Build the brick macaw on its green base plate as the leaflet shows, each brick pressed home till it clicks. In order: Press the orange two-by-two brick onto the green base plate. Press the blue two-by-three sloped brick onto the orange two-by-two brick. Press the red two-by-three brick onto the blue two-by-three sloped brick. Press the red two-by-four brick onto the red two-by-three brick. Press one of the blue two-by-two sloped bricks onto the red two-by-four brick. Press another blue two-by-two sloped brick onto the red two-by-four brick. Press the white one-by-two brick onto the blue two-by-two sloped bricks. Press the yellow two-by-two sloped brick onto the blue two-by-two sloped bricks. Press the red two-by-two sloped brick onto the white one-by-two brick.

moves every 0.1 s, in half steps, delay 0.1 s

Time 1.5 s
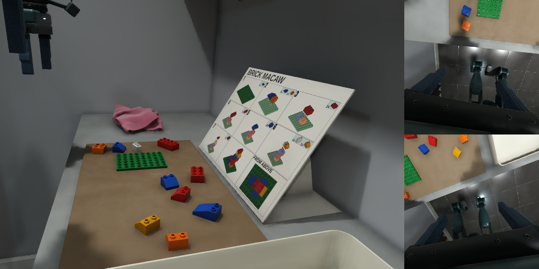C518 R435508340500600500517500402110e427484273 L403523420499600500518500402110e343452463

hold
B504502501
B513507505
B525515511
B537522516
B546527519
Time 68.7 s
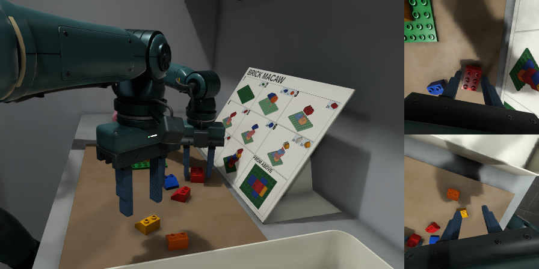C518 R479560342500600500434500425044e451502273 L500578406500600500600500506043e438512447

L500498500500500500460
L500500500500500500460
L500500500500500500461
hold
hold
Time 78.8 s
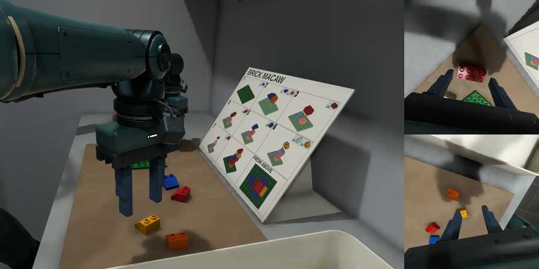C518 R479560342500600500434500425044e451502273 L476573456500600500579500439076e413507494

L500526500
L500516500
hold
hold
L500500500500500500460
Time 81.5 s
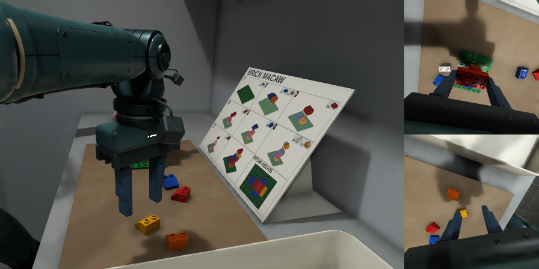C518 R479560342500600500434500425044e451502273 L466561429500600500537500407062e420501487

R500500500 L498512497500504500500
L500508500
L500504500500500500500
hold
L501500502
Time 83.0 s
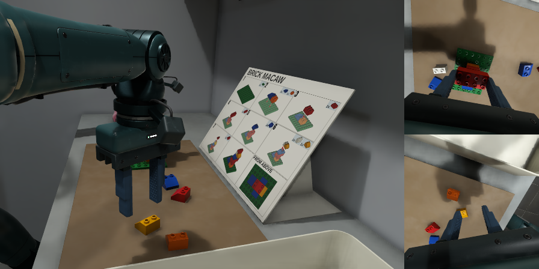C518 R479560342500600500434500425044e451502272 L465565426500600500531500405062e421504487

L498514504
L498518501
L498524501
hold
hold
L498512501
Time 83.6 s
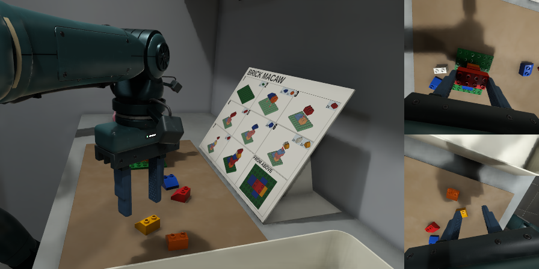C518 R478560342500600500434500425044e451502273 L465566427501600500531500405062e420504487

L498502501
L500498500
L499496498
L499496498
hold
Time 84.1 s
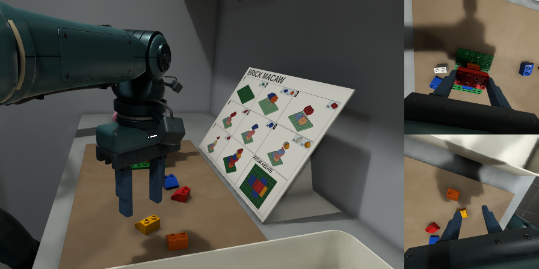C518 R479560342500600500434500425044e451502273 L465565427500600500531500405062e421504487

L502504499
L503506500
L500506503
L498502504
L497502500
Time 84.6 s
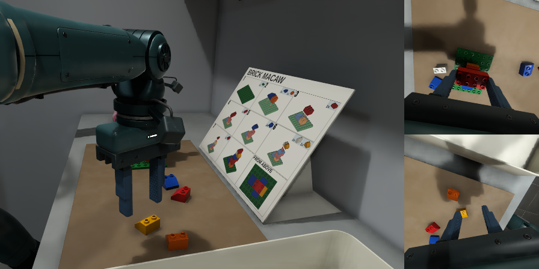C518 R479560342500600500434500425044e451502272 L465566427500600500531500405062e421504487

L500502493
L500506493
L500512497
L498516501
L498520501
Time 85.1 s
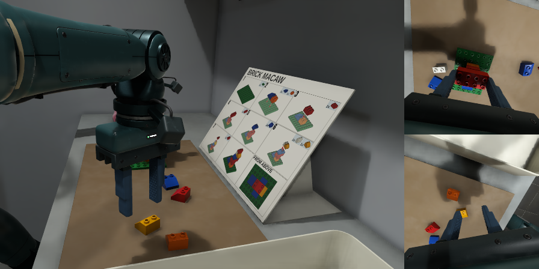C518 R479560342500600500434500425044e451502273 L465566426500600500531500405062e421504487

hold
hold
L500508500
L500502500501502502513
L500500500
hold
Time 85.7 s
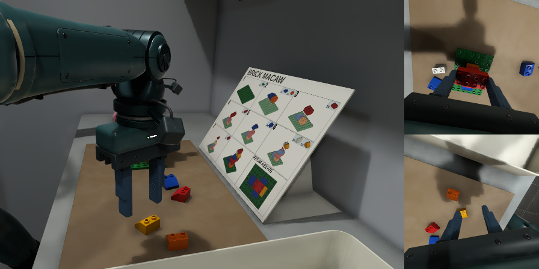C518 R479560342500600500434500425044e451502272 L465567426500600500530500405062e421504487

hold
hold
hold
L500498500
L500490500
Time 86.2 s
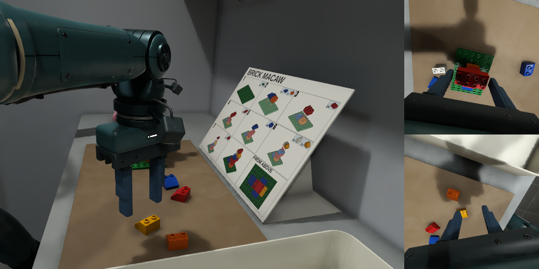C518 R479560342500600500434500425044e451502272 L465567426500600500530500405075e421504486

L497478502
L482466513500502500500
L466460525500504500468
L449470538500512500500
L436490548500518500500
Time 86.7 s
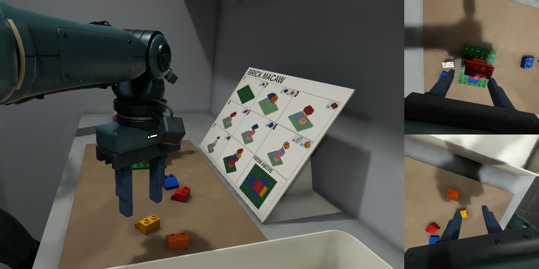C518 R479560342500600500434500425044e451502272 L460559430500600500528500404067e418501490

L431508551500522500500
L434520549501524502500e438502551
L448534541500526503500
L463542528500524503500
L479538516500518500500
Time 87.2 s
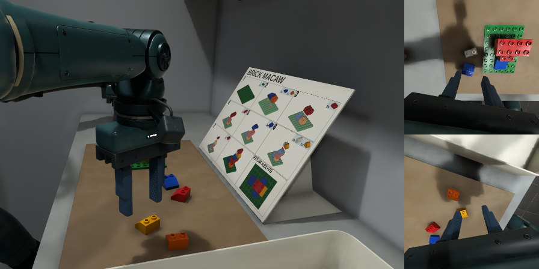C518 R479560342500600500434500425044e451502272 L443563441500600500506500400043e402501503

L492524506500510500500
L498512501500504500500
hold
hold
hold
L500512500
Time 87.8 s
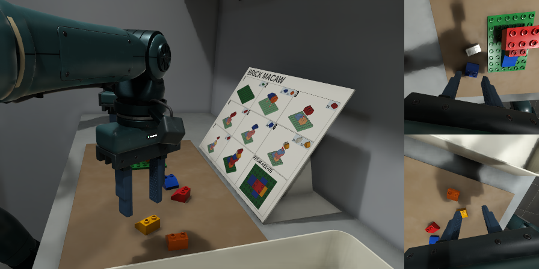C518 R479560342500600500434500425044e451502272 L441568442500600500499500400043e399504504

L500526500
L500536500
L501536502
L500530500
L500520500
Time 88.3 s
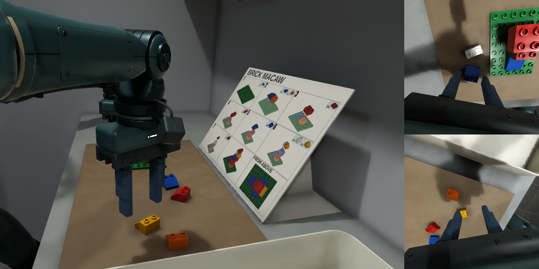C518 R479560342500600500434500425044e451502273 L441575443500600500499500400043e400507504

L500510500
L500504500
hold
L500500500500500500460
L500500500500500500460
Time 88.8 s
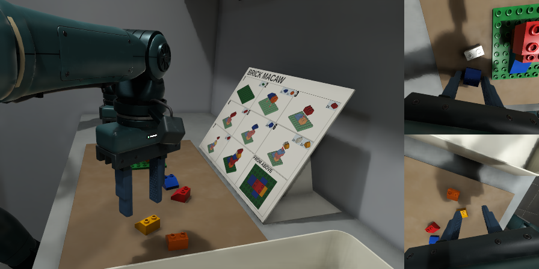C518 R479560342500600500434500425044e451502273 L441577443500600500499500400043e400509504

L500500500500500500460
L500500500500500500466
hold
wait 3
L500494500
L502484499500498500500
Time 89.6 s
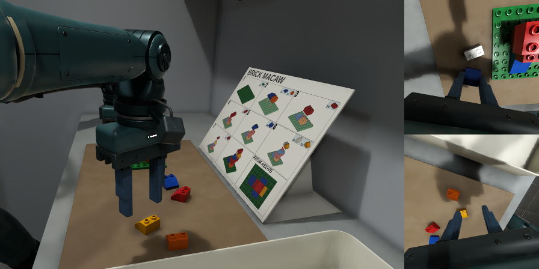C518 R479560342500600500434500425044e451502273 L441577443500600500499500400030e400509504

L505472496500488500500
L511464492500474500500
L519458488500454500500
L524458485500436500500
L527460482500426500500e525480486
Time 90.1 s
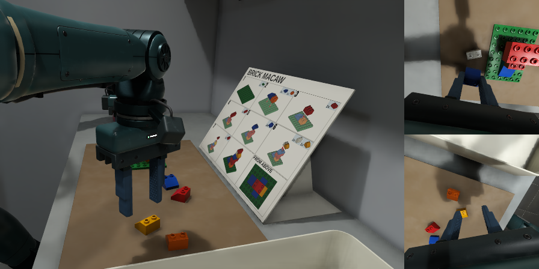C518 R479560342500600500434500425044e451502273 L444570441500600500519500402030e402506503

L528462481500424500500
L530464480500424500500
L533466478499424498500
L536470478499424498500
L536472478499426498500
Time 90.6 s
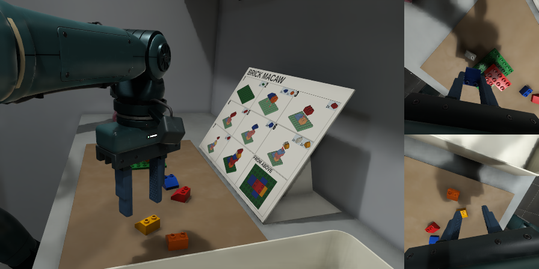C518 R479560342500600500434500425044e451502273 L453559436500600500582500442030e409502498

L538476477499426498500
L538482474499424498500
L533494478500424500500
L527508482500428500500
L516514491499446498500
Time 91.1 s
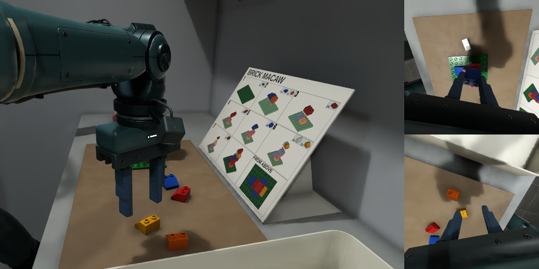C518 R479560342500600500434500425044e451502273 L462555430500600500600500508030e417500491

L506514498499466498500
L500514500500484500500e500498500
L500514500500494500500
hold
hold
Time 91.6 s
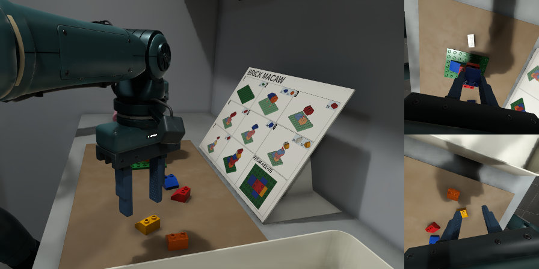C518 R479560342500600500434500425044e451501273 L464559429500600500595500531030e419501489

hold
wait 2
L500506497
L500512497
L500512500
L500508503
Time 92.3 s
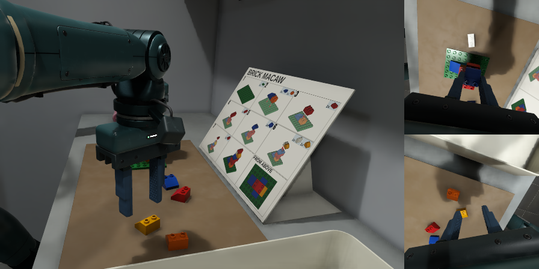C518 R479560342500600500434500425044e451501273 L464560429500600500595500530030e419502489

L497506502
L496502498
L500500497
L507502500
L506506501
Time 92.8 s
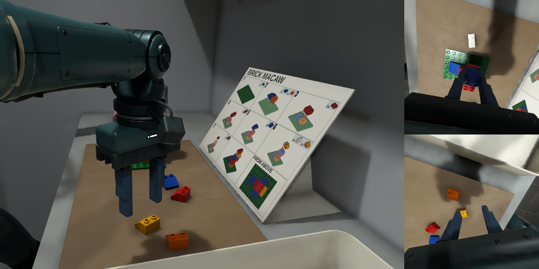C518 R479560342500600500434500425044e451501273 L463561429500600500595500530030e419502489

L500510500
L500516500
L498520501
hold
hold
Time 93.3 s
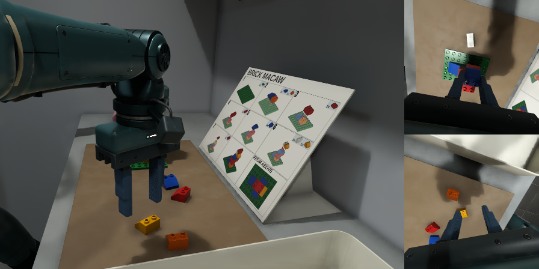C518 R479560342500600500434500425044e451501273 L464562429500600500595500530030e419503489

L500508500
L500502500501500502513
hold
L500498500
L500498500
L500496500
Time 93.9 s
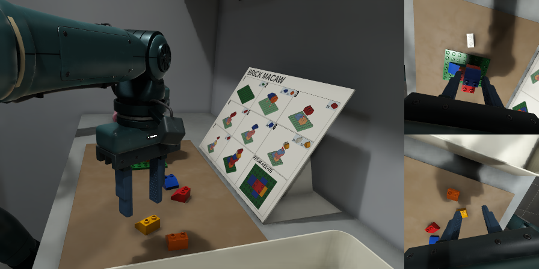C518 R479560342500600500434500425044e451501273 L464562429499600500595500530043e419503489

L500488500
L500476497
L508464481
L520458463500496500500
L531474442500492500500
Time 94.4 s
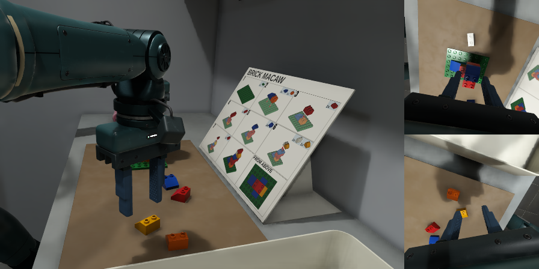C518 R479560342500600500434500425044e451501273 L465557428500600500595500530043e420501487

L538500427500488500500
L541518422500484500500
L543526423499484498500
L539534426499484498500
L537540430500484497500
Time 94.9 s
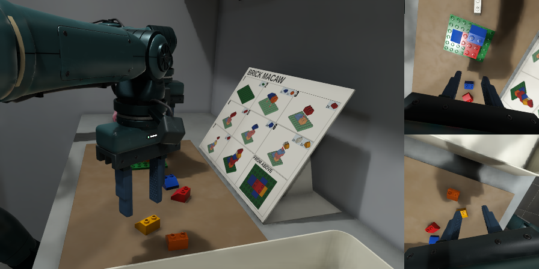C518 R479560342500600500434500425044e451501273 L475557410499600500591501541043e432501470

L535540439502484499500
L527538450499484498500
L517532470499488498500
L508524487499494498500
L504512495
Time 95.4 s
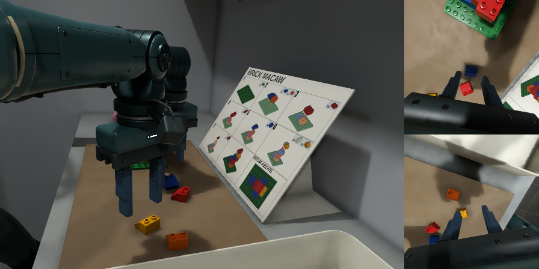C518 R479560342500600500434500425044e451501273 L483567395500600500585500553043e437506454

L502504499500498500500
hold
hold
L498512501
L498526501
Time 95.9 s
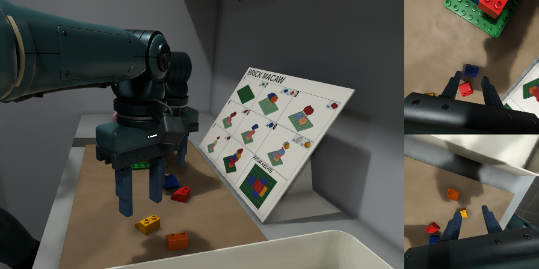C518 R479560342500600500434500425044e451501273 L484568395500600500584500555043e438507453

L498536501
L500536500
L500530500
L500522500
hold
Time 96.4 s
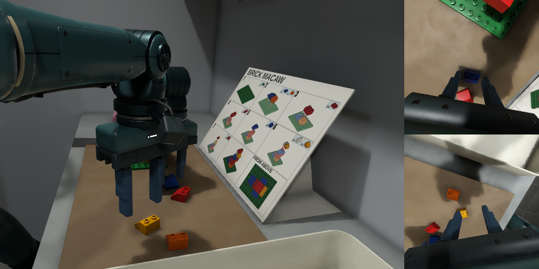C518 R479560342500600500434500425044e451501273 L484576395500600500584500555043e437511452

hold
hold
L500500500500500500460
L500500500500500500460
L500500500500500500460
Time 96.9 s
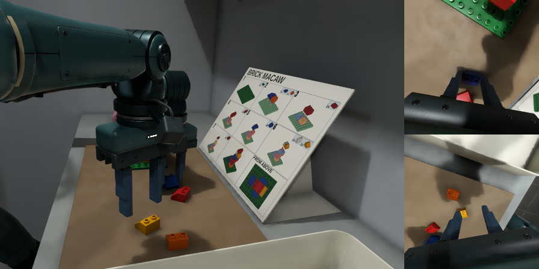C518 R479560342500600500434500425044e451501273 L484578395500600500584500555036e437511452

hold
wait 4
L500488500
L496474505500502500500
L488454521500506500500
L476442538500510500500
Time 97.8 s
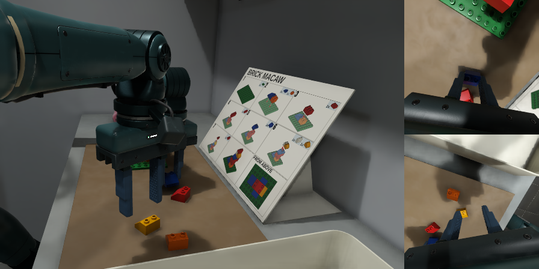C518 R479560342500600500434500425044e451501273 L483575395500600500584500554030e437510453

L466436555500514500500
L461440564500516500500
L459444568501518502500
L458450571501518502500
L460460567500518503500
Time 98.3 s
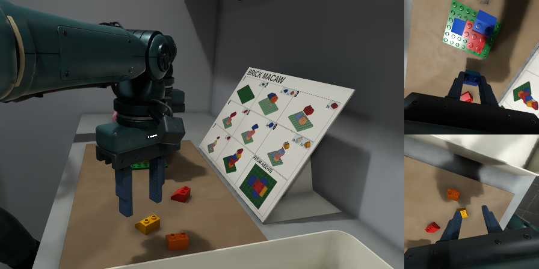C518 R479560342500600500434500425044e451501272 L474559409501600500590499543030e432501471

L464472559500516503500
L474488539501512502500
L487500522501508502500
L496508511
L498512504
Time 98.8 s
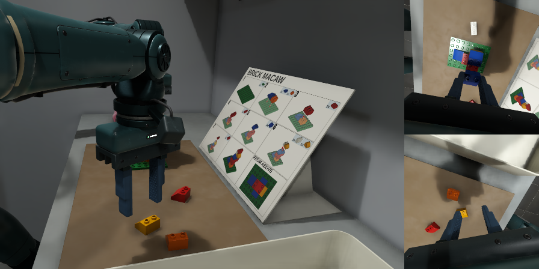C518 R479560342500600500434500425044e451501272 L466553422500600500595500531030e424499483

hold
L500504500
hold
hold
L501510502
L501520502
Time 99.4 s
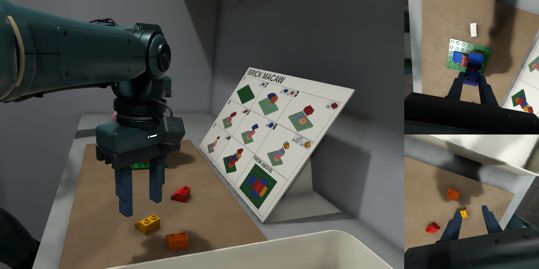C518 R479560342500600500434500425044e451501273 L466555422500600500595500531030e423500484

L501524502
L501522502
L501518504
L499512506
L497506502
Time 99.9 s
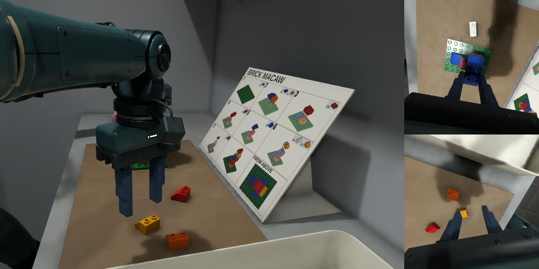C518 R479560342500600500434500425044e451501273 L466560423500600500595500531030e423502484

L496502498
L502502499
L506502501
L506506501
L503512500
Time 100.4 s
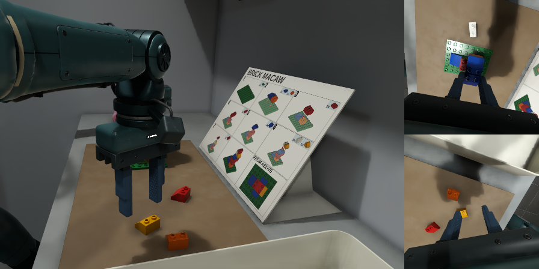C518 R479560342500600500434500425044e451501273 L466561423500600500595500531030e423503484

L500516500
L500520500
hold
hold
L500508500
L500502500500500500513
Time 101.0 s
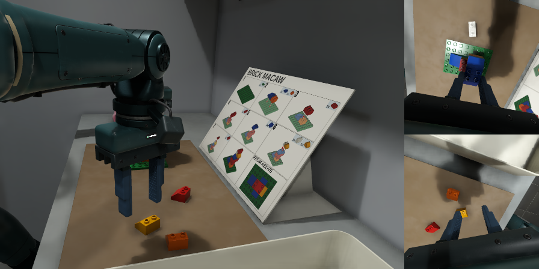C518 R478560342500600500434500425044e451501273 L466562423500600500595500531030e423503484

hold
hold
hold
hold
L500500500
